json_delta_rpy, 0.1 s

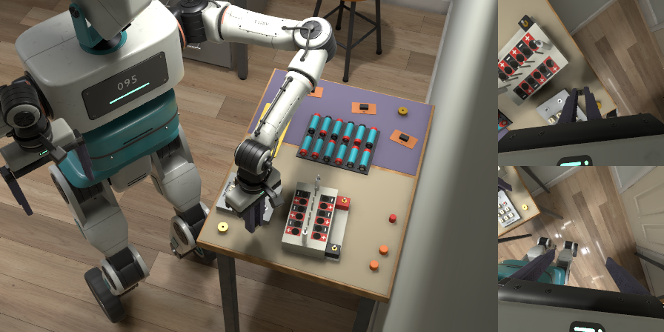R 259 -240 293, 0 0 -100, 0 -100 0, 128. L 445 118 59, 0 0 -100, 14 -99 0, 17. Base. Camera 1114 -363 1384, -49 35 -80, 59 80 -2

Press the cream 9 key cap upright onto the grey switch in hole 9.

{"left": {"position": {"x": -4.2, "y": 1.3, "z": 3.3}, "rotation": {"roll": -0.1, "pitch": -0.1, "yaw": -9.5}, "grip": 0.00}}
